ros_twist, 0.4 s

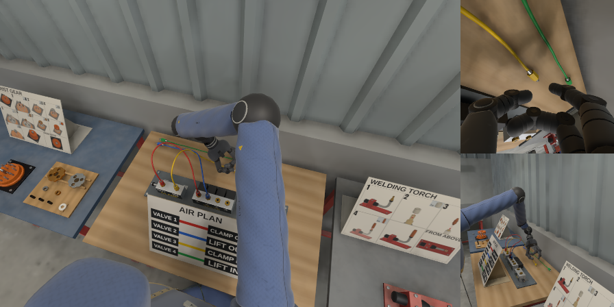R 741 44 72, 2 -57 -82, 73 -55 40, 1, tips 0 -20 169, 15 31 178, -15 -25 119. Base. Camera 195 -134 1063, 52 19 -84, 33 -94 -1

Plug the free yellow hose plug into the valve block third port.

twist: {linear: {x: 0.002, y: 0.000, z: -0.005}, angular: {x: -0.01, y: 0.00, z: -0.01}}
gripper: {position: 0.001}
thumb: {thumb_x: 0.000, thumb_y: 0.000, thumb_z: 0.000}
index: {index_x: 0.000, index_y: 0.000, index_z: 0.000}
middle: {middle_x: 0.000, middle_y: 0.000, middle_z: 0.000}
cmd_vel: {linear: {x: 0.000, y: 0.000}, angular: {z: 0.002}}
